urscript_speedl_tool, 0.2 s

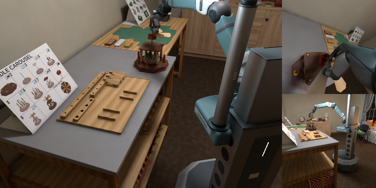R 80 485 1417, -4 100 -8, -45 5 89, 8, tips 18 30 107, 18 62 109, 6 45 64. Base. Camera 1486, 0 56 83, 100 1 0

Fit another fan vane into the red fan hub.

speedl(in_tool([-0.001, 0.001, 0.016, 0.00, 0.00, 0.00]), a=5)
rq_move(255)
set_thumb([0.000, 0.000, 0.000])
set_index([0.000, 0.000, 0.000])
set_middle([0.000, 0.000, 0.000])
set_base([0.000, 0.000, 0.00])
